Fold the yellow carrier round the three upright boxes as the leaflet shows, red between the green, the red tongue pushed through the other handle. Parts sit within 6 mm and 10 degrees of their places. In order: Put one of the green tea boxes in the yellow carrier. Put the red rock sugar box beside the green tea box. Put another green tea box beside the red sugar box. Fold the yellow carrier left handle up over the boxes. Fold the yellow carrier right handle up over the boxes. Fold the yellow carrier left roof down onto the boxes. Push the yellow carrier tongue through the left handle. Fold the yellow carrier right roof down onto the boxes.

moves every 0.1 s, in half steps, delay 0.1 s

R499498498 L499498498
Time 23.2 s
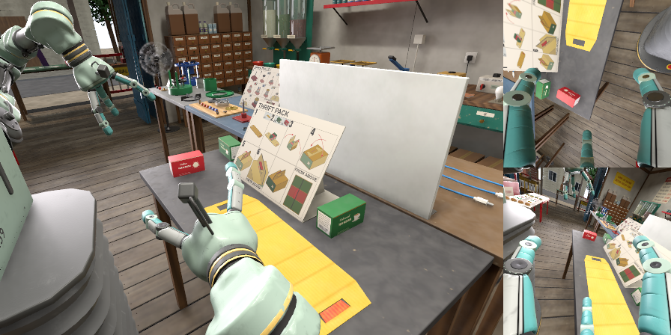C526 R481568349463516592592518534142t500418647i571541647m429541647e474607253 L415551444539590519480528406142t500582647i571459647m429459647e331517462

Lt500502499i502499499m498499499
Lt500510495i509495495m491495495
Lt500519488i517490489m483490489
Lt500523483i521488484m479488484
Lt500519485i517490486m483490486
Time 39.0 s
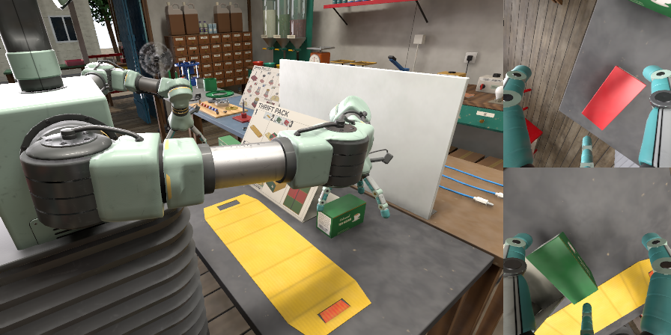C526 R567614417511598483452490413142t500411643i578545642m422545642e533550361 L428605527482591536598520497142t500592640i580454641m420454641e369538514

R498528492500498500500t500501500i498499501m501500500
Rt500495498i497499502m497502499
Rt500504502i487493504m507496504
Rt500513505i478487507m519489508
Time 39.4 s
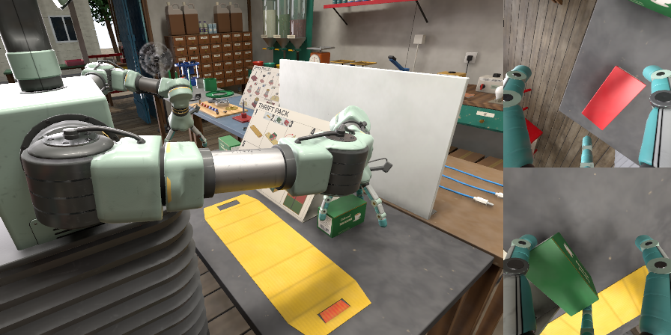C526 R567618416511598483452490413142t500413644i572542646m425544644e533554361 L428605527482591536598520497142t500592640i580454641m420454641e369538514

Rt500522506i468481504m530483508
Rt500518505i477487502m524484506
R499488494500498500500t500520506i483490499m521479506
R498468492500496500500t500520505i492495498m516476505
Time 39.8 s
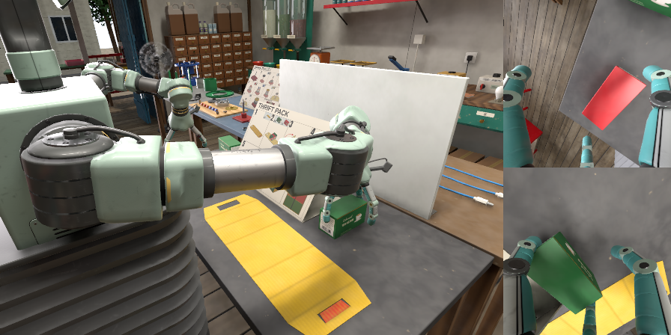C526 R567618416511598483452490413120t500419646i541524651m438545647e533554361 L428605528482591536598520497142t500592640i580454641m420454641e369538514

R495450479500484500500i495497499m515475505
R489442463500466500500t501519505m516473506
R480448448500448500500
R469460442500436500500t501519504m516471505
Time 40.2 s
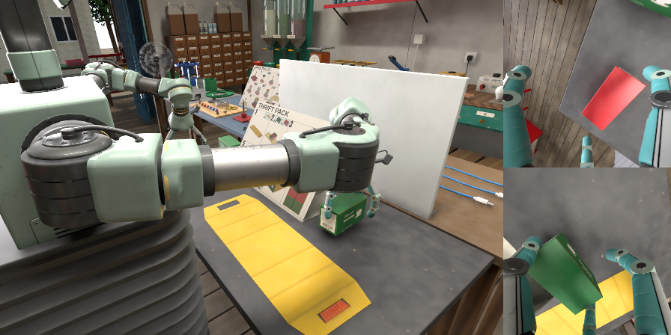C526 R566611412513598484463490408117t500419647i535520650m435545647e535550356 L428605528482591536598520497142t500592640i580454641m420454641e369538514

R458472444500432500500t501520505
R448482452501432503500
R444488461501430503500t501520505
R442494472499430502500t501520505m517472505
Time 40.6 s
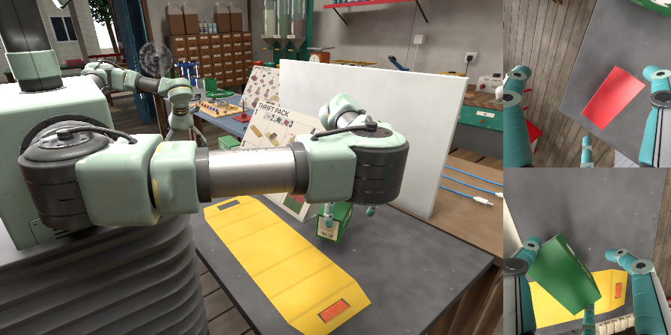C526 R559607404518598490501490401117t500419646i535520650m434544647e538545341 L428605527482591536598520497142t500592640i580454641m420454641e369538514

R440496485500430500500t502520505e501502460
R434496503500432500500t502520505m517472505
R431496523502430501500t502520505
R426498541501430503500t502520505m517472505
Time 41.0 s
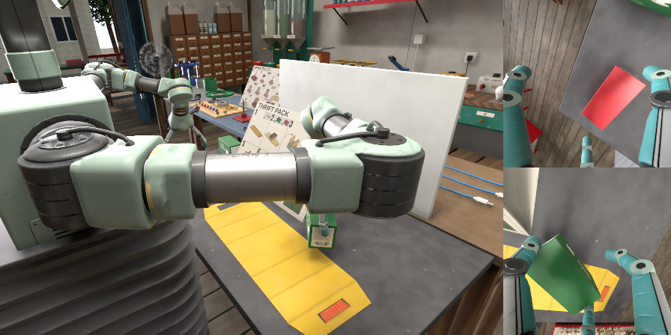C526 R549607403521598498541490409118t500419646i535520650m433543647e539544333 L428605527482591536598520497142t500592640i580454641m420454641e369538514

R425500555501430503500t502520505
R426500561500430500500t502520505
R435506559500436500500t502520505m518472506
R449516550500444500500t502520505
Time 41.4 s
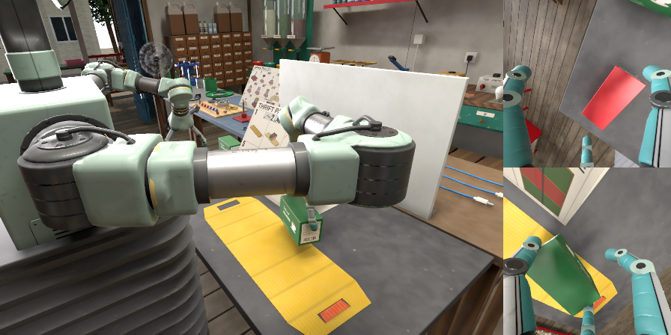C526 R537607412519598506574490434118t500419646i535520650m432543647e538544338 L428605528482591536598520497142t500592640i580454641m420454641e369538514

R466518535502458501500t502520505
R480514518t502520505
Rt502520505
Rt502520505
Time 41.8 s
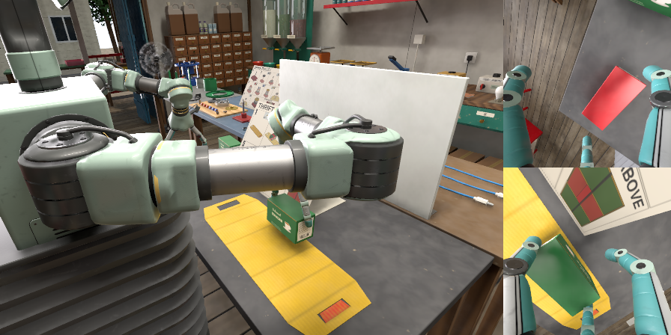C526 R531610418517598511587490452118t500419646i535520650m431542646e538545344 L428605528482591536598520497142t500592640i580454641m420454641e369538514

Rt502520505m519472506
R499496497t502520505
Rt502520505
Rt502520505
Rt502520505
Rt502520505m518472506
R499496497t502520505
Rt502520505
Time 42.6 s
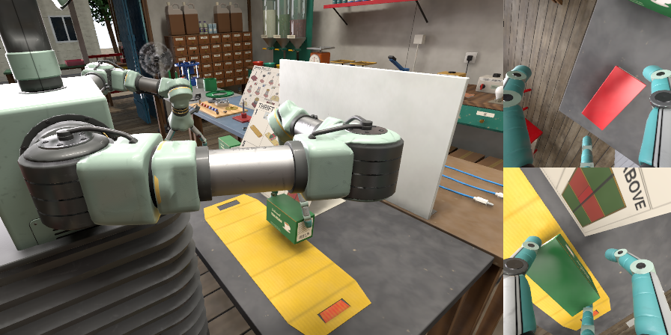C526 R531610418517598511587490452119t500419646i535520650m431542646e538546344 L428605527482591536598520497142t500592640i580454641m420454641e369538514

Rt502520505
Rt502520505
Rt502520505
R499500497t502520505 L499498497
R498510496502498494500t502520505 L498510499
R495520497505496489500t502520505 L496524502502500501500
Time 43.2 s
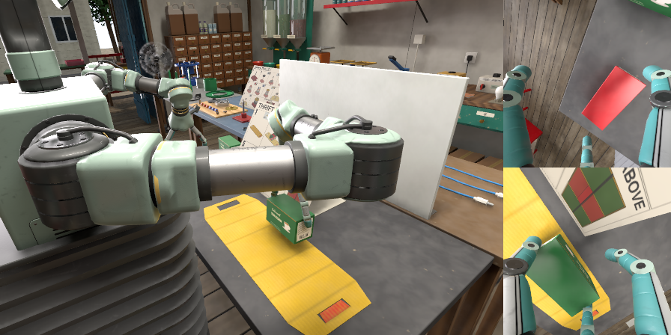C526 R531610419517598511587490452119t500419646i535520650m430542646e538545344 L428605527482591536598520497142t500592640i580454641m420454641e369538514

R492528497506496487500t502520505 L495538504
R494528498t502515505m518483506 L494542505503500499500t500497503i496503503m505503503
R495524497t501505502m505493503 L494544505t500489507i490506506m511506506
R497518498t500499500i501500500m499500500 L494538505t500489506
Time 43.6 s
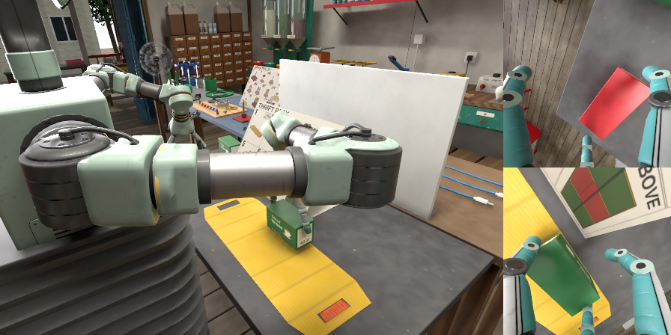C526 R531615419523596514587486453119t500418646i535520650m431542646e538548343 L427612529482591537598521497142t500590642i578455642m422455642e370540514

Rt500499500i502501500m497500499 L495526504t500497501i494503503m505503503
R499502497t500498500i504502500m497500499 Lt500492502i487507505m513508505
Rt500498500i505503500m497500499 Lt500485504i478513506m523515507
Rt500494498i514508498m490503493 Lt500482505i477513505m524516507
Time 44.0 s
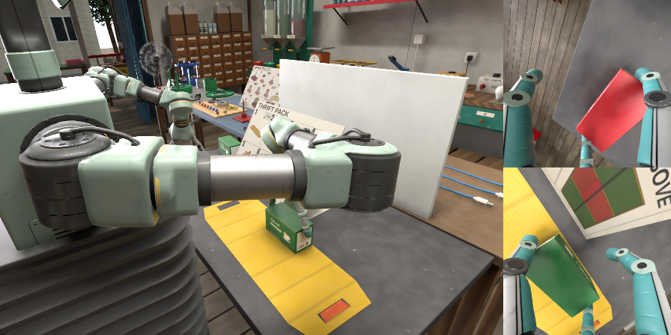C526 R530617419523596515587486453127t500414645i537521650m426545644e538550343 L426616529482591537598521497142t500583645i566462648m430458646e370541514

Rt500487491i525515496m481508485 Lt500479506i481511503m523519506
Rt500482487i533519496m478511483 Lt500484505i495503501m513518505
Rt500490492i532519492m488507491 Lt500489504i506497500m505516504
Rt500500499m499501499 Lt501492503i513493498m501514503
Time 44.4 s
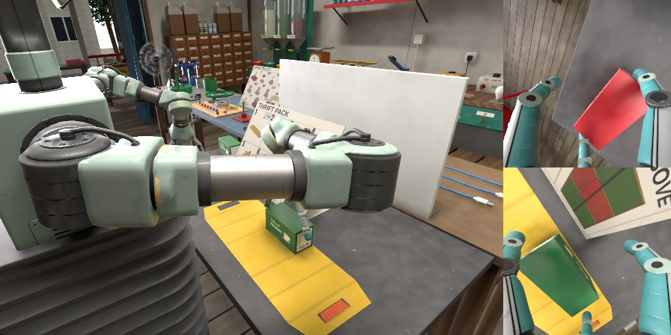C526 R531617419523596514587486453142t500399635i566538647m407554630e538550343 L426616529483591538598520497126t500581646i546473652m435455647e370542514

Rt500507504m506497504 Lt501493502i514492497m500512502
Rt500509506m508496505 Lt501494502i511493497m500509502
R499496497m507496505 L499496497t501492503i506496498m502510502
R501482496500502500500m506496505 L500476493501504503500t501486505i494503502m511516505
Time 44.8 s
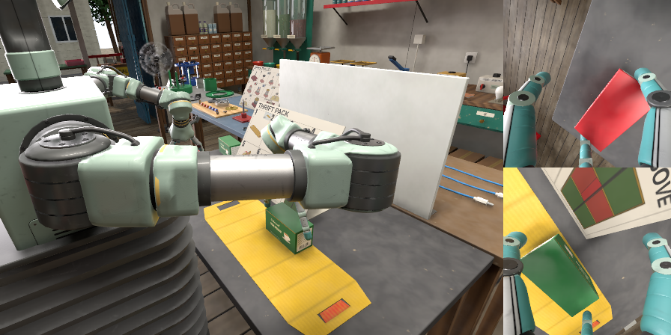C526 R531617419523596514587486453142t500405639i580546641m412551634e538550343 L426616530483591537598520497141t500583645i561465650m431456646e369542514

R503466492502504501500t500505503i494497504m503498502 L505448486502510501500t501478506i481511503m522522506
R506448485504508505500t500512506i488493506m508495507 L515414474500518500500t501476506i478513503m527523507
R510442475506514509500t500512505i488493505m511494508e504486466 L526392459500526500500t501478505m526524506
R516454463508524517500t500509504i489494503m511494508e503500453 L536386440500530500500t501479505m523526506
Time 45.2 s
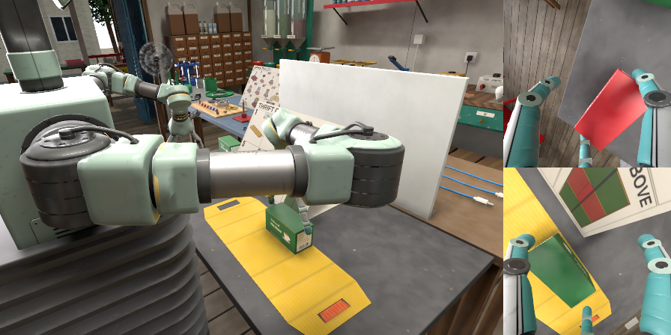C526 R531611418522596515586488451142t500415644i573542645m418547639e538547342 L428608528485591539597520490124t500580647i544474652m434456647e369540514

R521472456510534524500t500505502i490494501m512493506e502512441 L548396424500534500500t501479505m521528506
R525488449514542529500t500503500i489494500m511494503e499524427 L561424408500534500500
R527496446516544530500t500504500i490494500m509494501 L569454397500534500500t501479505m520529506
R529500444516544530500t500506500i496498500m511494500 L574480389499532502500t501478505m520530506
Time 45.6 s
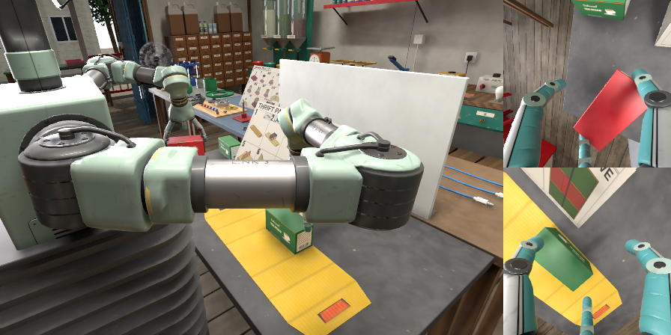C526 R534607411512598518576503435133t500422647i559534647m433539647e538548332 L437592515493591541594520472121t500580647i540477653m434455646e373533514

R528502442514544532500t500510500i496498500m510494500 L577492385500532500500t501478505
R528502442514544532500t500509500m509495500 L576496382499530502500t502478505m519530506
R528502442516544530500t500509500m504498500 L576496382498530499500t502478505
R528500442514544529500t500498500i496498500m503498500 L576496382498532499500t502478505
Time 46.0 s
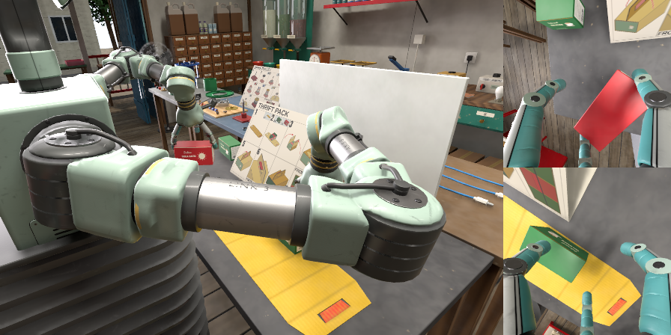C526 R539607402499597524554521419113t500433647i554532647m445532647e537553318 L450591497500591542587521455122t500580647i539477653m433455646e393528515

R528500442514544529500t500505501i488493501m512493501 L576498382498532499500t502478505m520530506
R527500443516542530500t500502499i501500500m501500500 L578498384498532499500t502478505
R525502442516542530500t500503500i500499500m502499500 L577498385497532501500t502478505m520530506
R525502442516544530500t500501499i506503499m495503499 L577498385497532501500t502478505
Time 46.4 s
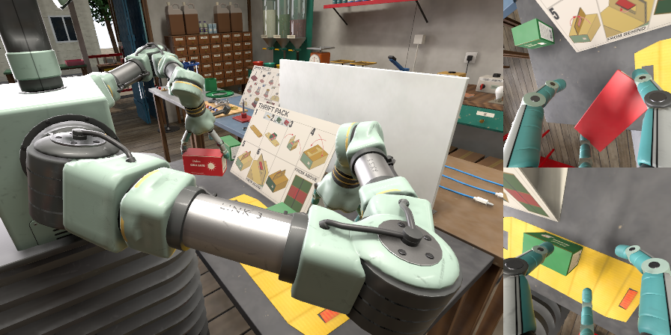C526 R544608393490593534527536411102t500437647i549529647m450529647e533557306 L464591477508591542577521440122t500581647i539477653m432456646e417526511

R525502442514544529500 L575496384499532502500t502478505m519530505
R526502445514544529500 L577496385500532500500t502478505
R524502444516544530500 L577496385498532499500t502478505
R524502444516544530500i501501500 L576498387498532499500t502478505
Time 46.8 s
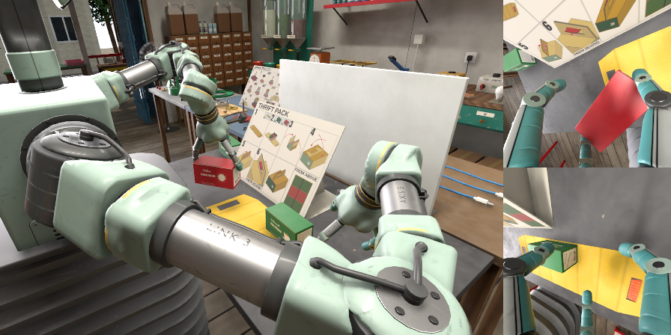C526 R549609383484588545497545411107t500438647i553530646m447531646e528560294 L478591458515591540564522427122t500581647i539477653m431457646e440524500

R524502444516544530500 L574498386498532499500t502478505m521530506
R524500444514542529500 L573498387498532499500t502478505
R524500444513542531500 L574498389498532499500t502478505
R523500445513544531500 L574498389498532499500t502478505e570512412
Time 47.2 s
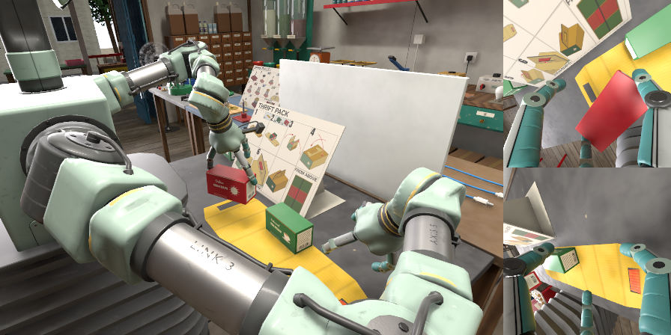C526 R553609374482580557466549420108t500438646i554531646m447531646e523561284 L491592439522591536550521416123t500580647i539477653m430457646e457524485

R525502447516544530500 L576498387498532499500t502478505
R523502445516544530500 L574502389497532501500t502478505
R522504447516544530500 L572512392498532499500t502478505m521530506
R516512455514542529500 L561542408498534499500t502478505
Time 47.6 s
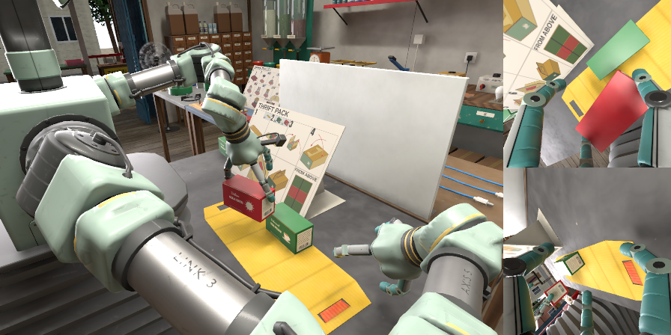C526 R558610365484572568439547436108t500438646i554531646m447531646e517561277 L505592420528591531534521408123t500580647i539477653m430457646e468525469

R510522468513540526500 L546572430498534499500t502478505
R502530487510532521500 L531584458498536499500t502478505
R493534503507522515500 L519576484498534499500t502478505e506568502
R492524509504512508500 L509548497498524499500t502478505
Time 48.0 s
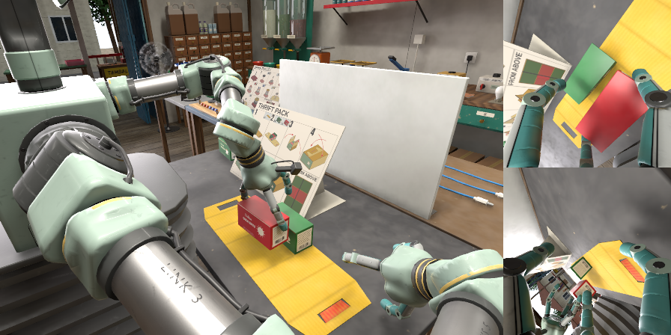C526 R560614360489564576420540455108t500438646i554531646m447531646e513561272 L514604408534591525515521403123t500581647i539477653m430457646e475532459

L502522501t502478505m521530506
Lt502478505
Lt502478505
Lt502478505
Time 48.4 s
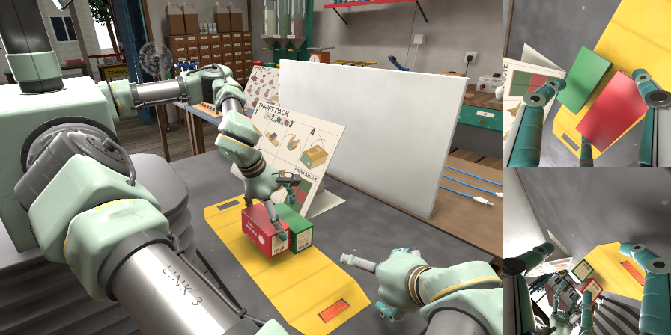C526 R560616361490563577418539458108t500438646i554531646m447531646e512563271 L515609408536591522507521402123t500581647i539477653m430458646e475538460

Lt502478505
L496496502499500502500t502478505
Lt502478505
R495496504 Lt502478505
R494496505 L497496501t502478505
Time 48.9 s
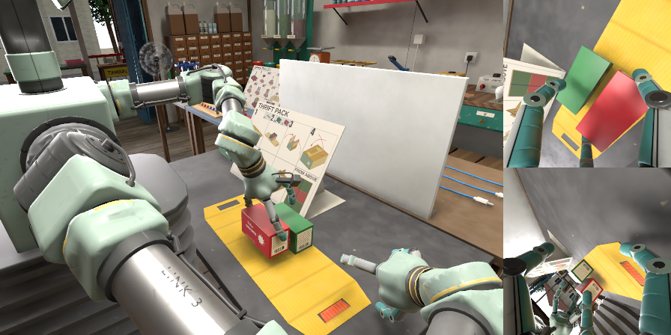C526 R560616361491563577418539458108t500438646i554531646m447531646e512563271 L515609408536591522507520402123t500581647i539477653m430458646e475538460

Lt502478505
Lt502478505
Lt502478505
Lt502478505
Lt502478505m521530506
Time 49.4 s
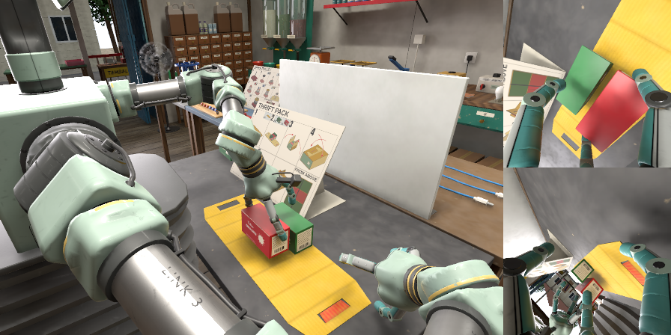C526 R559616362490563577418539458108t500438646i554531646m447531646e512563271 L515609408536591522507520402123t500581647i539477653m430458646e475538461

L497498501t502478505
L505506503503502502500t502478505
L510518507508504503500t502478505
L513526509508504503500t502478505
L512530508506502502500t502485505m520519506
L505524506t501495502m505507503
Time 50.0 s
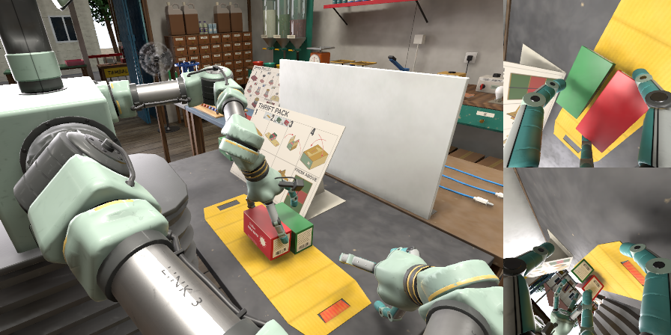C526 R559616362491563577418539458108t500438646i554531646m447531646e512563271 L516612409535591524505524403123t500581646i539477653m430458646e475539459

L501516503t500501500i501500500m499500500
Lt500501500i502499500m497500500
Lt500502500i504498499m498500499
R497498501 Lt500502500i505497499m498500499
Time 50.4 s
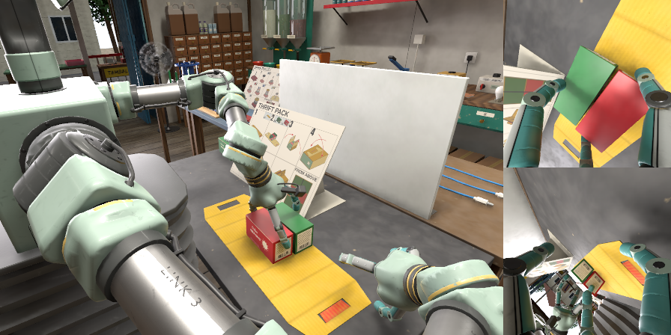C526 R559616362491563577418539458108t500438646i554531646m447531646e512563271 L517615409535590524505524403128t500584646i540477653m427455644e475541459

L498500499t500507497i508495495m492498494
Lt500514490i516491494m483494487
Lt500521483i524486495m475489480
Lt500513489i525486496m485492488
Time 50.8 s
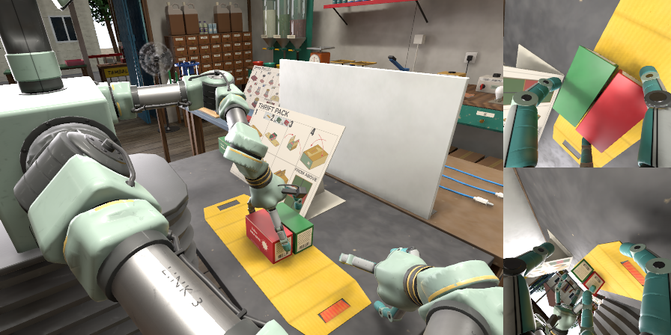C526 R559616362490563577418539458108t500438646i554531646m447531646e512563271 L518616409534591525505525403142t500592642i548472649m419452639e476542458

Lt500502497i524486492m497498497
Lt500493505m504501503
L496484502t500491506i508495495m505502503
L495460507t500492506m505503503
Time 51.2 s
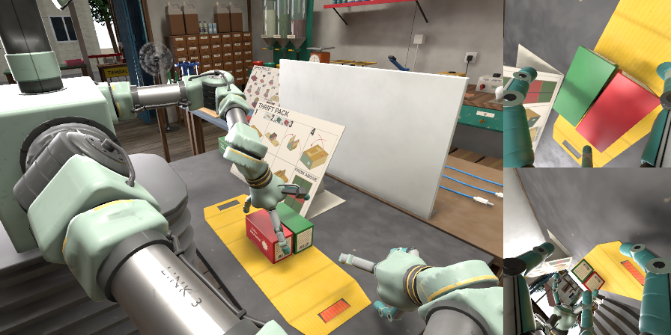C526 R559616362491563577418539458108t500438646i554531646m447531646e512563271 L517616409534590525505525403142t500602633i577456642m408447632e476542458

L493428517501500498500t500493505i501499500m506504504
L491398528m506504504
L486380541501502498500m506504505
L483374554m506503505e462416552
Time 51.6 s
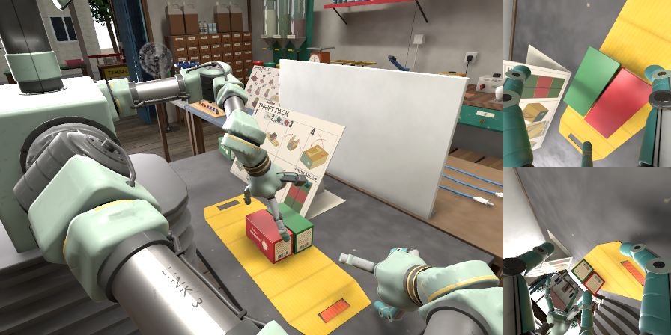C526 R559616362490563577418539458108t500438646i554531646m447531646e512563271 L517606411535590525505525403142t500593640i580454640m415451636e474534461

L471382567499502497500e450424565
L457396580m502501502e438436579
L439420592
L424448600501500498500
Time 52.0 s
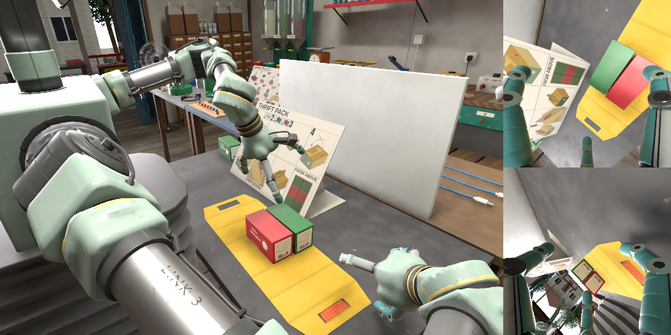C526 R559616362491563577418539458108t500438646i554531646m447531646e512563271 L513587421537590525504525403142t500592641i580454641m420454640e466521471

L413472605
L407488606501500498500
L406494608
L406498608
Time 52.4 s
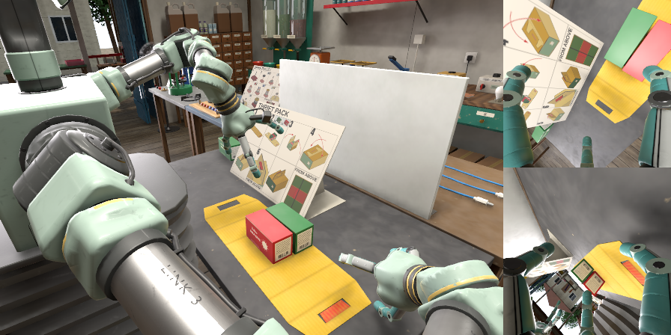C526 R559616362490563577418539458108t500438646i554531646m447531646e512563271 L500580439538589525504525403142t500592641i580454641m420454640e451515488

L411498611500502500500
L418498616501502498500
L428498623
L439498628501500498500
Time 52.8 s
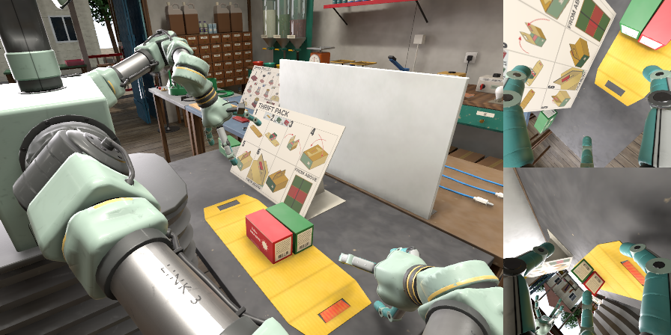C526 R559616362491563577418539458108t500438646i554531646m447531646e512563271 L485580457539589524503525403142t500592641i580454641m420454640e429517504

L450498633
L462498636499500497500
L474498637
L484498640
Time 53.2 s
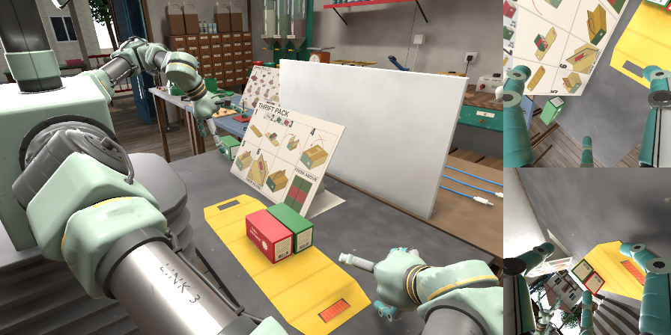C526 R559616362491563577418539458108t500438646i554531646m447531646e512563271 L476580479540588524503525403142t500592641i580454641m420454640e402522513

L496498640501502498500
L503498640
L507498641
L510496641502500497500
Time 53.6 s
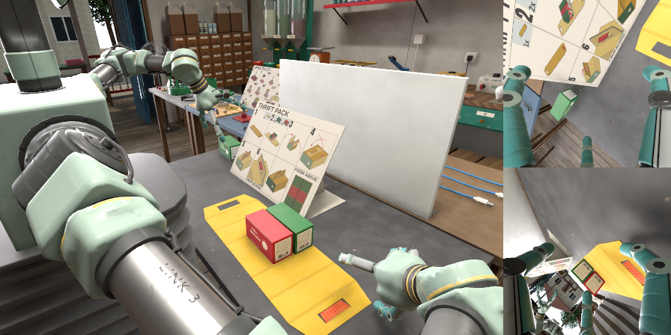C526 R559616362491563577418539458108t500438646i554531646m447531646e512563271 L475580503541588524503525403142t500592641i580454641m420454641e386528515

L510496641
L510496641
L510498641501500496500
L510500641
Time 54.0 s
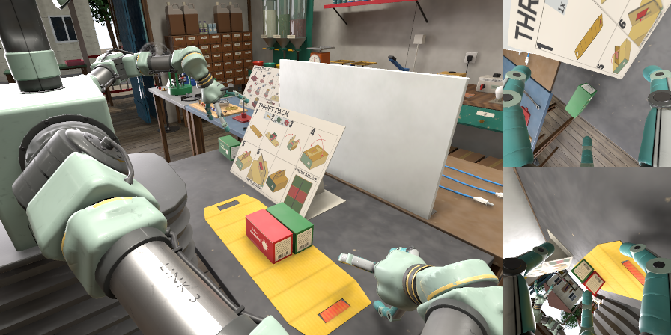C526 R559616362491563577418539458108t500438646i554531646m447531646e512563271 L477580526542588524502525403142t500592641i580454641m420454641e382531515

L507516634
L504540624501502498500
L499572604
L492598582502502497500
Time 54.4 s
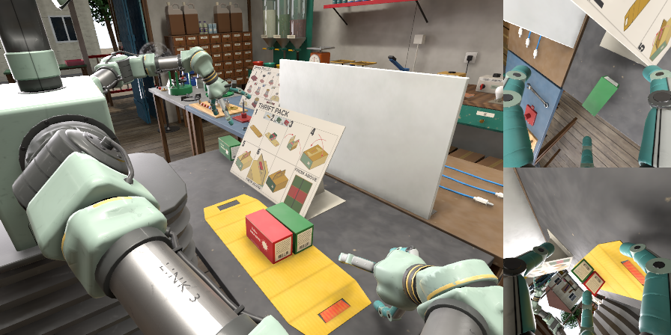C526 R559616362491563577418539458108t500438646i554531646m447531646e512563271 L479583549543587523502525403142t500592641i580454641m420454641e385533516

L492604558
L498594538502500497500
L502566521
L503536509
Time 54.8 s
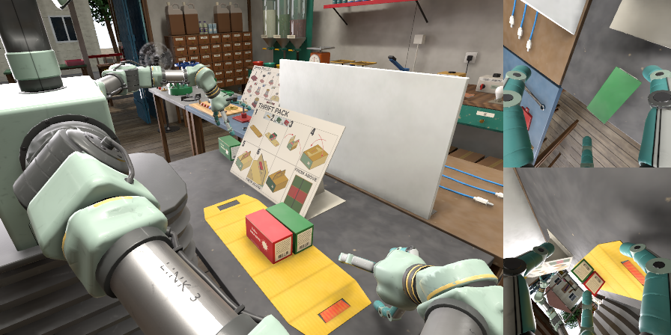C526 R559616362491563577418539458108t500438646i554531646m447531646e512563271 L478599562544587523502525403142t500592641i580454641m420454641e389541516

L501512503501500498500
hold
hold
hold
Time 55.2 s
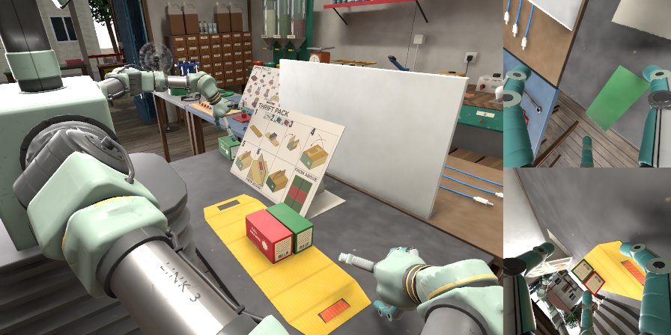C526 R559616362491563577418539458108t500438646i554531646m447531646e512563271 L479604563545586524502526403142t500592641i580454641m420454641e390543516

L501510496500498500500
L503524492
L506540492498498499500
L507546497t500497502i495503503m504502503
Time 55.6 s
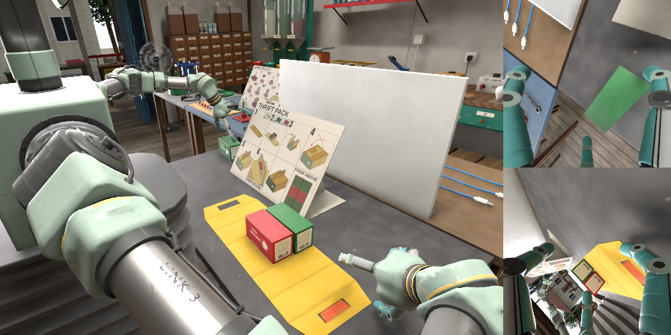C526 R559616362491563577418539458108t500438646i554531646m447531646e512563271 L479606563545586524502526403142t500592641i580454641m420454641e390544516

L507544500t500489506i489506506m511506506
L508540503t500489506
L503526502t500499500i497502501m503502501
Lt500496500i492505503m508505503
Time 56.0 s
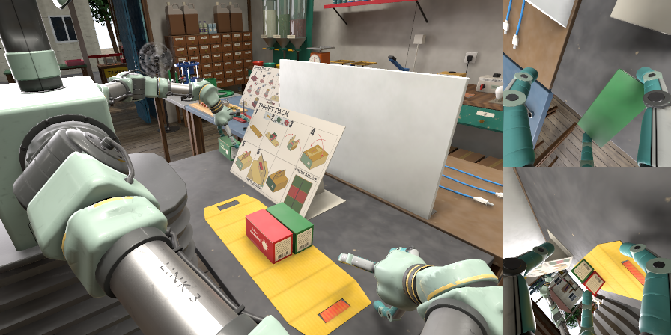C526 R559616362491563577418539458108t500438646i554531646m447531646e512563271 L480613563545586523503525403142t500584645i572458645m428458645e393547516

L498504499t500488503i483510505m518512506
Lt500482505i477513506m523515507
Lt500486505i485509504m517513506
Lt500483505i491506501m514516504
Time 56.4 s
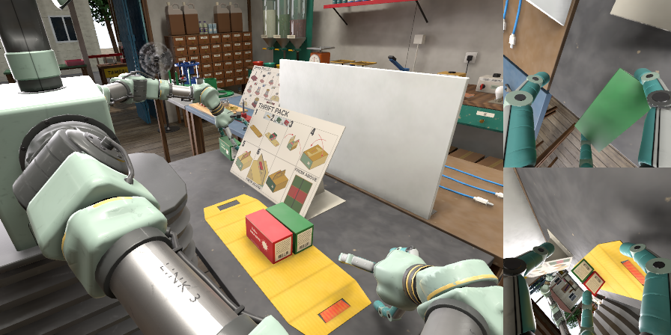C526 R559616362491563577418539458108t500438646i554531646m447531646e512563271 L481615563545586523503525403135t500582645i557467650m434457646e394548516

L499484497t500476505i489507500m518522504
L499460494t500474505i487507499m521524504
L500424493503498499500t501476505i490506500m523526505
L500390490m523529505
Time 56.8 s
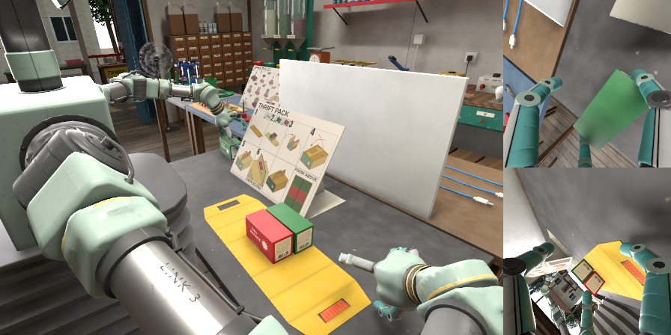C526 R559616362491563577418539458108t500438646i554531646m447531646e512563271 L481614562545586523503525403121t500578647i543476651m435455646e393547516

L498366489t501479504m522530505e491438499
L498354489t501479504
L499354480
L501358467t501478504m521531505
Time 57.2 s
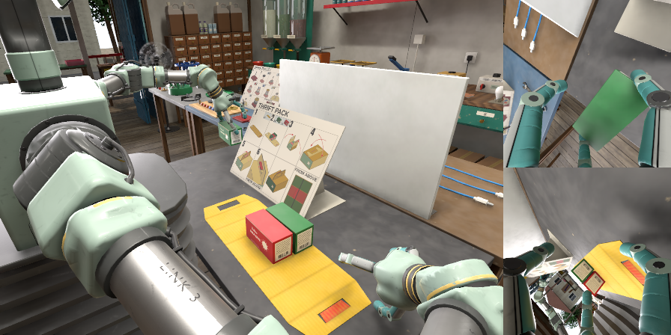C526 R559616362491563577418539458108t500438646i554531646m447531646e512563271 L481594561545586525504526403117t500578647i537479651m435455646e391538516

L505376440500498500500
L508402411
L510434383
L511464367t501478505m520532505
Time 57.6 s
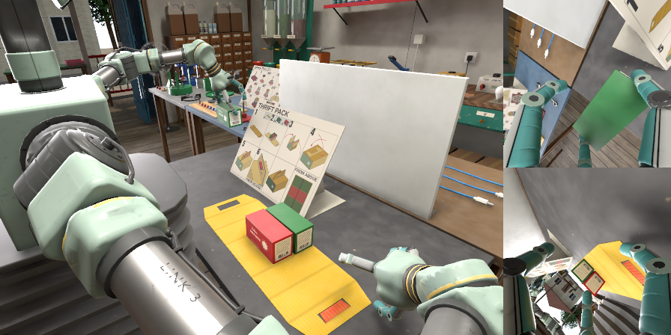C526 R559616362491563577418539458108t500438646i554531646m447531646e512563271 L482573553545586525505526403117t500578646i537479651m435455646e389529515

L513484358t501478505
L512494355497498501500t501478505m519532505
L512496355t502477505
L512498355t502477505
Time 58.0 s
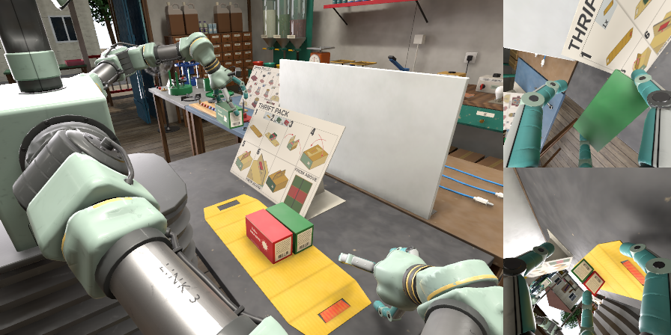C526 R559616362491563577418539458108t500438646i554531646m447531646e512563271 L485569530545586525505526404118t500579646i537479651m434456646e388526515

L512498355500500500500t502477505m520531505
L513498354t502477505e560468490
L512498355t502477505
L512498355t502477505m520532505
